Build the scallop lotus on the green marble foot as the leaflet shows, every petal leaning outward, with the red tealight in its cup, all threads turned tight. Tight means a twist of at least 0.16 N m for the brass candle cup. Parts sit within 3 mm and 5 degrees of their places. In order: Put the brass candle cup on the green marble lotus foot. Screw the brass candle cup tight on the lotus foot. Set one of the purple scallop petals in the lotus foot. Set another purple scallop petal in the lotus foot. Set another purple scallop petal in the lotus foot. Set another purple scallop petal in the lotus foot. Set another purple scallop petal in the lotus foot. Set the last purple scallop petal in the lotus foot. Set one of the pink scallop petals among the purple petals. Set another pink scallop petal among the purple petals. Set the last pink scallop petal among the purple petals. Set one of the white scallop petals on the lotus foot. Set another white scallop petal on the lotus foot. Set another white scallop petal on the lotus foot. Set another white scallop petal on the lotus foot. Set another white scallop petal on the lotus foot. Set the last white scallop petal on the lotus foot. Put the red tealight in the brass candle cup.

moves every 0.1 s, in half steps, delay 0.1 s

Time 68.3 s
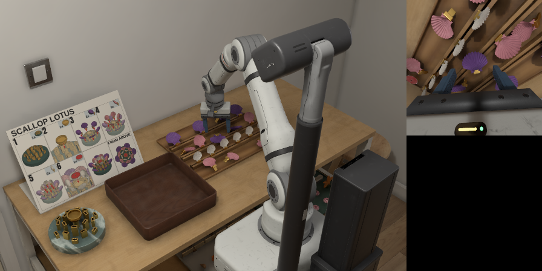C536 R512778652508599510401507510075e532659582

R498530499510506497500
R500540500508506496500
R500538503
R502530504503502500500
R503522502
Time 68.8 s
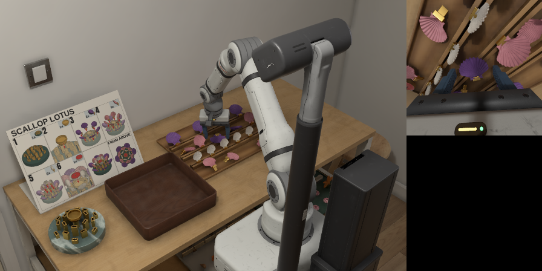C536 R512787653511598515401508514075e530662584

R502512501
R502506501
hold
hold
R500498500500500500477
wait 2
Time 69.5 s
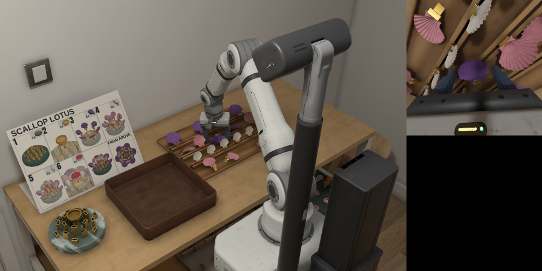C536 R512789653511598516401508515075e530664585

hold
hold
hold
hold
hold
R500482497
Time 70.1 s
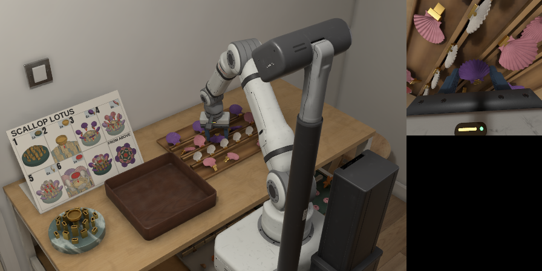C536 R512789653511598516401508515061e530664585

R496462495
R482440477500498500500
R466428455498496499500
R447436427497494498500
R434452407494488495500
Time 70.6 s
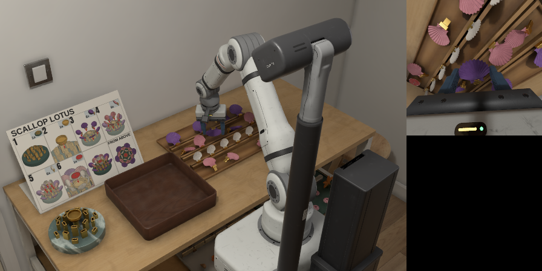C536 R507776646511598516401509513061e530656578

R426470398492480491500
R424482394489474492500
R424490394487470491500
R425494393487468491500
R423500392484466491500
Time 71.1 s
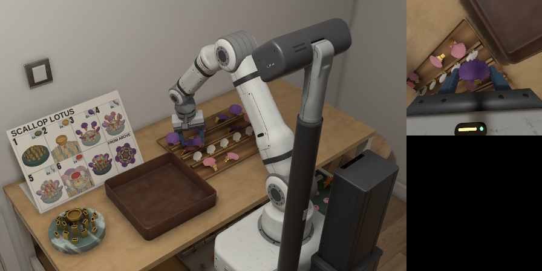C536 R487769619516598510402517490061e521648562

R423502392483466493500
R422502393483468493500
R422502393483468493500
R423502392483466493500
R423502392483466493500
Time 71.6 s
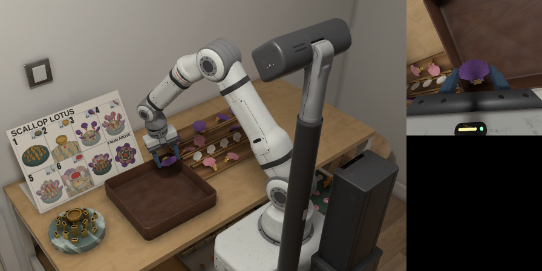C536 R466769590521598502411520458061e509648551

R422502393482468494500
R422504393481468496500
R422502393481468496500
R422502393482468497500
R422502393482468497500
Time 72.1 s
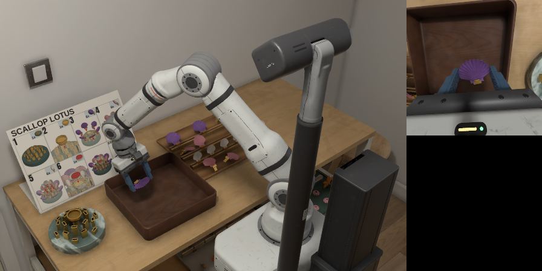C536 R445770561527596494430516431061e496653539

R422504393482470497500
R422504393484476498500
R424504394486482499500
R433510409490488500500
R444516427
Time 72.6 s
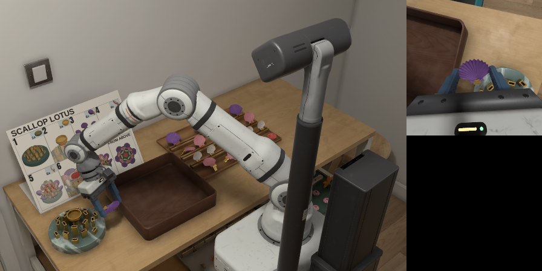C536 R424770533531594488448507415061e483663527

R466522455497498500500
R483524480
R495518494
hold
hold
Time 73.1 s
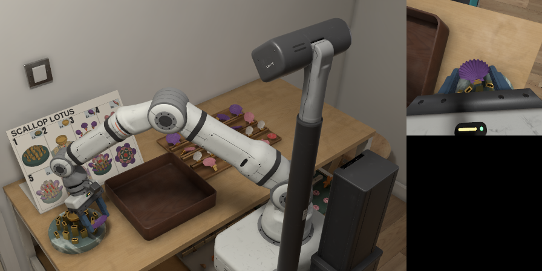C536 R418775524532594487449505414061e477670522

hold
hold
R502504501501500498500
R503508502
R502510501
R502510501
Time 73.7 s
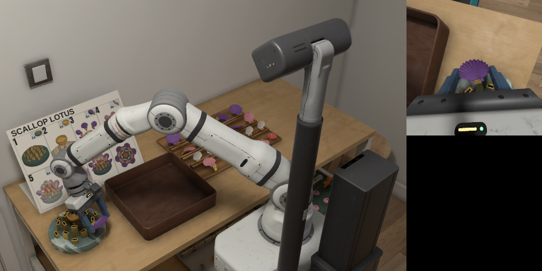C536 R418776525532594488449506414061e476671522

R500508500
R500510500
R500510500
R500510500
R500508500
